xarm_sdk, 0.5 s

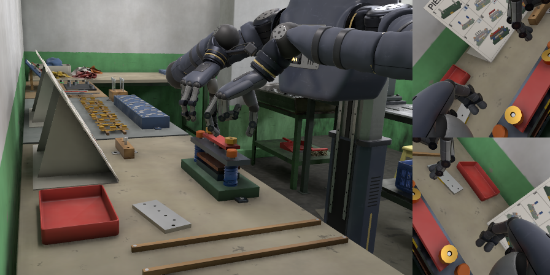R 400 -61 151, 0 0 -100, 95 32 1, 56, tips 15 11 124, 24 82 126, 6 83 125, -10 40 66, -21 39 60. L 420 135 151, -1 0 -100, -85 52 1, 56, tips 15 -11 124, 24 -82 126, 6 -82 125, -10 -40 66, -22 -39 60. Base. Camera 917 942 352, -46 -86 -23, -88 46 3
right.set_servo_cartesian([399.5, -60.6, 151.1, 179.7, -0.1, 108.8])
right.set_gripper_position(496)
right.move_thumb(15.1, 11.2, 124.0)
right.move_index(23.8, 81.8, 125.6)
right.move_middle(6.1, 82.6, 125.3)
right.move_ring(-10.2, 39.8, 66.1)
right.move_little(-21.0, 39.2, 59.7)
left.set_servo_cartesian([420.5, 135.3, 150.6, 179.7, -0.2, -121.3])
left.set_gripper_position(498)
left.move_thumb(15.1, -11.1, 124.1)
left.move_index(23.7, -82.3, 125.5)
left.move_middle(6.0, -82.4, 125.3)
left.move_ring(-9.9, -40.1, 66.2)
left.move_little(-21.6, -39.0, 60.0)
base.move(0.0, 0.0, 0.0)

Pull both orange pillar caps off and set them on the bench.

right.set_servo_cartesian([398.1, -60.2, 119.1, 180.2, 0.0, 108.8])
right.set_gripper_position(343)
right.move_thumb(15.2, 19.8, 124.1)
right.move_index(23.8, 72.5, 125.6)
right.move_middle(6.0, 72.5, 125.4)
right.move_ring(-10.2, 39.9, 66.1)
right.move_little(-20.6, 39.2, 59.8)
left.set_servo_cartesian([419.8, 134.4, 118.9, 180.2, -0.3, -121.3])
left.set_gripper_position(343)
left.move_thumb(15.2, -19.7, 124.1)
left.move_index(23.7, -72.5, 125.6)
left.move_middle(6.0, -72.4, 125.4)
left.move_ring(-10.0, -40.2, 66.9)
left.move_little(-21.4, -39.0, 60.0)
